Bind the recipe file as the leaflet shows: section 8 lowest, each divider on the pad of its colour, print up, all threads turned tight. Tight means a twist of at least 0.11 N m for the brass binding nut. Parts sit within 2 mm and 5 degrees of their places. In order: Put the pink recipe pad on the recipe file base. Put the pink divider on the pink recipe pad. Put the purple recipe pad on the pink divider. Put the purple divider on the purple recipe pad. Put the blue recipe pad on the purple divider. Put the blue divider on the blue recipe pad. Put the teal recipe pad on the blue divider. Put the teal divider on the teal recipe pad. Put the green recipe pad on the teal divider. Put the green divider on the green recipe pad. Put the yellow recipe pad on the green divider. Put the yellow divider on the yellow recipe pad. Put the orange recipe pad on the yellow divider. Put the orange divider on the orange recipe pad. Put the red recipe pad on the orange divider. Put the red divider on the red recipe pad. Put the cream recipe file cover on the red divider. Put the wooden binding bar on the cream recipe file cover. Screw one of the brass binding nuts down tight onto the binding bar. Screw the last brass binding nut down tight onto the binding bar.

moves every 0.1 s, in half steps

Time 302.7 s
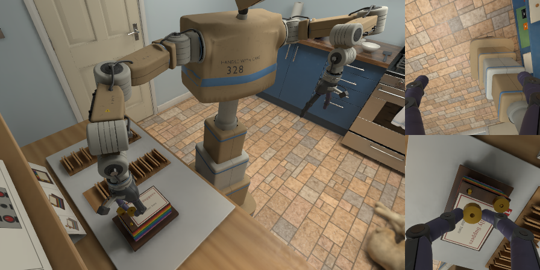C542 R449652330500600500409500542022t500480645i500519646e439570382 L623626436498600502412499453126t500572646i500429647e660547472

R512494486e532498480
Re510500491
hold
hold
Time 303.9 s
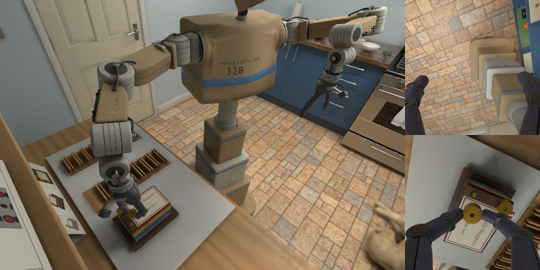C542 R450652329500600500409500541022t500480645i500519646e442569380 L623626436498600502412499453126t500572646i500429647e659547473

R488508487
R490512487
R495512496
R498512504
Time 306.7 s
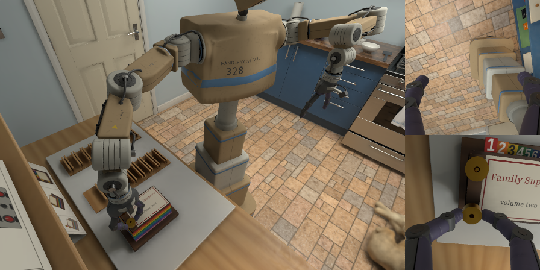C542 R448661326500600500573500568021t500480645i500518646e447575378 L623626436498600502412499453126t500572646i500429647e659547473

R501498507500614500500e509500493
R501498509500614500500
R501498507500612500500
R501498507500614500500e510502497
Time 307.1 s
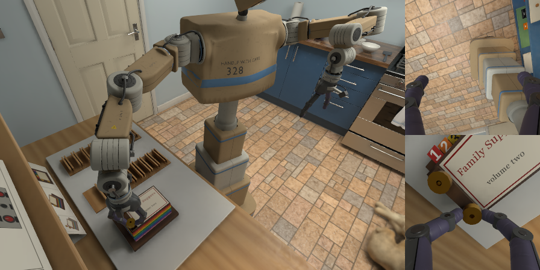C542 R448661326500600500600500491021t500480645i500518646e447575378 L623626436498600502412499453126t500572646i500429647e659547473

R503498508500612500500
R503498508500614500500e509500495
R501498507500612500500
R501498507500612500500e511502494
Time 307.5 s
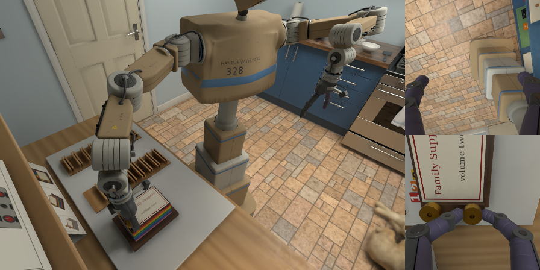C542 R448661326500600500560500420021t500481645i500518646e447575377 L623626436498600502412499453126t500572646i500429647e659547473

R501498507500612500500e509500493
R501498507500612500500
R501498507500614500500e511504494
R501498507500612500500e511500494
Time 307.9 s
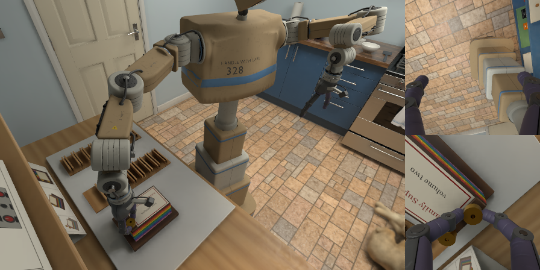C542 R448661326500600500482500402021t500481645i500519646e448575377 L623626436498600502412499453126t500572646i500429647e659547473

R502498505500612500500
R502498505500614500500e511506494
R501498507500606500500
R501496507500566500500
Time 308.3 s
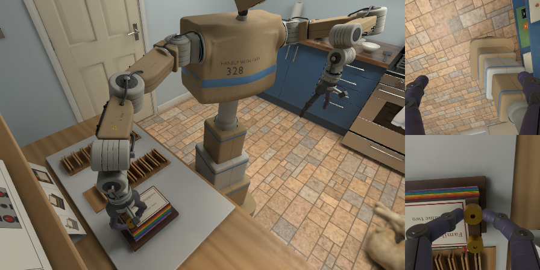C542 R448661326500600500418500442021t500481645i500519646e448576377 L623627436498600502412499453126t500572646i500429647e659547473

R501498507500526500500
hold
hold
R502496505500500500500
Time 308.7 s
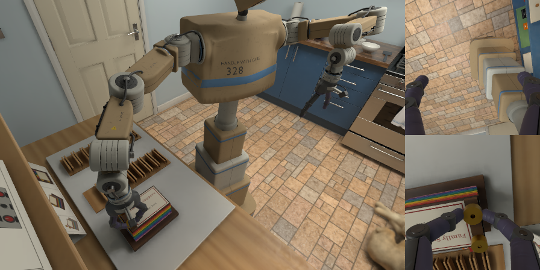C542 R448661326500600500415500447021t500481645i500519646e448576377 L623626436498600502412499453126t500572646i500429647e659547473

hold
hold
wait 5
Rt500509497
R501498507500496500500t500504499i500493498
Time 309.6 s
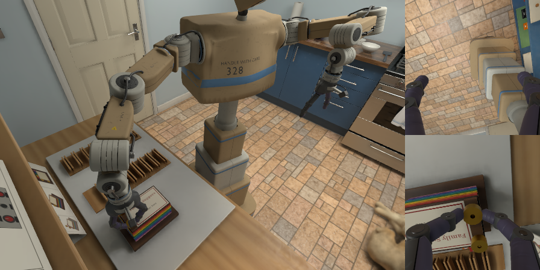C542 R448661326500600500415500447021t500481645i500519646e449576377 L623626436498600502412499453126t500572646i500429647e659547473

R501498507500492500500t500499500i500501500
R501498507500484500500t500498500i500502500
R501498507500476500500t500496500i500503500
R501496507500464500500
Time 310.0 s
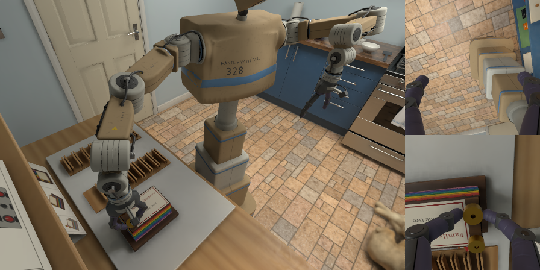C542 R448662326500600500422500438026t500479645i500521646e448576377 L623626436498600502412499453126t500572646i500429647e659547473

R502494505500450500500t500499500
R502494505500424500500i500501500
R502496505500400500500
R500496506500390500500t500499500i500501500
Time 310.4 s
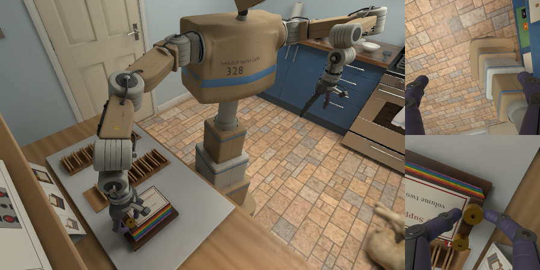C542 R448661326500600500464500407029t500477645i500523646e448575377 L623626436498600502412499453126t500572646i500429647e659547473

R500496506501386498500i500502500
R501496507501388498500t500498501
R502494505500386500500t500498501e504484495
R500496504500386500500
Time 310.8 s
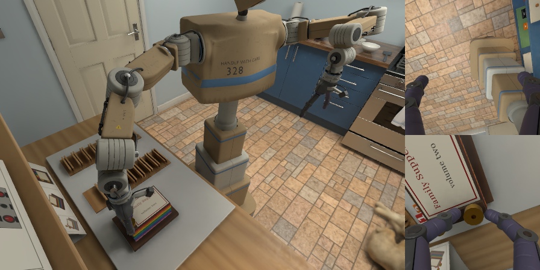C542 R448661326500600500544500410033t500475646i500525646e447572377 L623626436498600502412499453126t500572646i500429647e659547473

R502496505500386500500
R500496504500386500500
R500496506500388500500e505500498
R502496505500388500500
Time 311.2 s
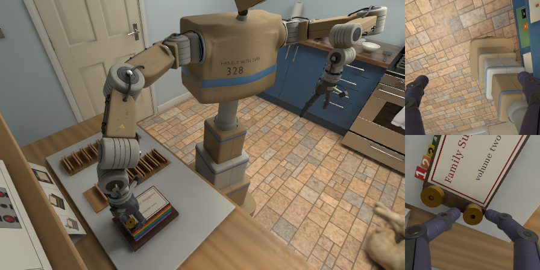C542 R448661326500600500596500473033t500475646i500525646e447570377 L623626436498600502412499453126t500572646i500429647e659547473

R500496504500388500500e508506497
R501496503500388500500
R500496504500386500500e508504497
R502494505500388500500
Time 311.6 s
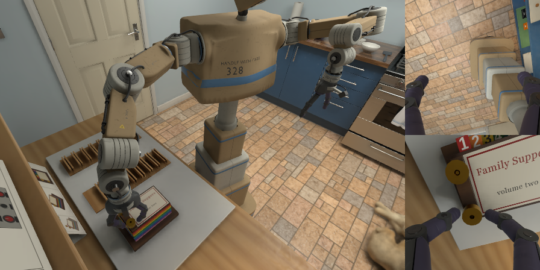C542 R448661326500600500585500553033t500475646i500525646e447570377 L623626436498600502412499453126t500572646i500429647e659547473

R500496506500388500500e505506498
R502496505500386500500
R500498504500386500500e508506497
R503496503498386499500
